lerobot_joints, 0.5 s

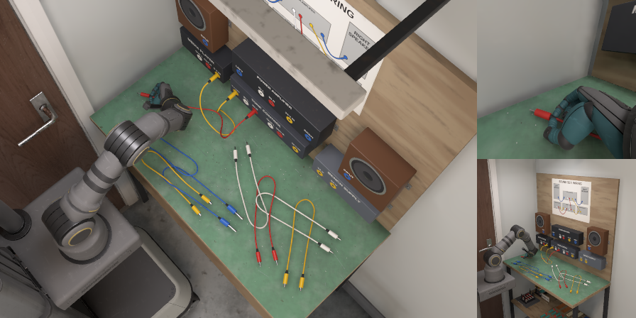R joints 4 48 17 99 -103 -39 102, 485 246 -2, -36 58 -73, 84 54 0, 0, tips 16 27 89, 16 42 90, 5 37 62. Torso joints 538. Base. Camera 93 -588 1593, 26 28 -92, 74 -68 0
{"j1.pos": 3.7, "j2.pos": 48.1, "j3.pos": 16.6, "j4.pos": 99.4, "j5.pos": -102.9, "j6.pos": -38.6, "j7.pos": 102.2, "grip.pos": 0, "thumb_x.pos": 15.5, "thumb_y.pos": 26.9, "thumb_z.pos": 89.3, "index_x.pos": 16.2, "index_y.pos": 42.3, "index_z.pos": 90.4, "middle_x.pos": 5.5, "middle_y.pos": 36.6, "middle_z.pos": 61.7, "t1.pos": 538.2, "forward.pos": 0.0, "left.pos": 0.0, "turn_left.pos": 0.0}

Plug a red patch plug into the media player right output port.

{"j1.pos": 3.7, "j2.pos": 46.2, "j3.pos": 16.1, "j4.pos": 99.8, "j5.pos": -103.9, "j6.pos": -39.4, "j7.pos": 104.2, "grip.pos": 0, "thumb_x.pos": 16.7, "thumb_y.pos": 44.6, "thumb_z.pos": 80.2, "index_x.pos": 19.3, "index_y.pos": 27.2, "index_z.pos": 79.4, "middle_x.pos": 5.5, "middle_y.pos": 36.7, "middle_z.pos": 56.2, "t1.pos": 538.1, "forward.pos": 0.0, "left.pos": 0.1, "turn_left.pos": 0.0}
